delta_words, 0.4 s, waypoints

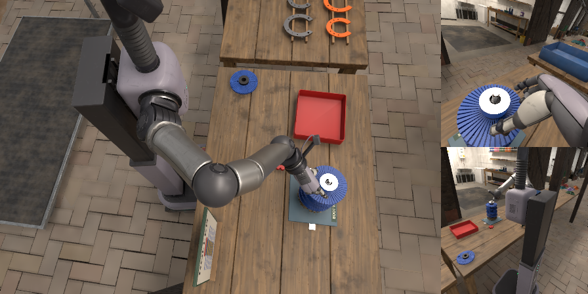R 244 892 228, 56 82 12, 22 0 -98, 51, tips 12 -4 105, 13 83 105, 5 36 62, -8 34 55. Base. Camera 1141, -7 92 37, 100 8 0

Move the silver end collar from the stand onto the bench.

R right 26 down 13 away 6 tipaway 0 open 1t500499500i500500500m500500500r500500500 B500500500
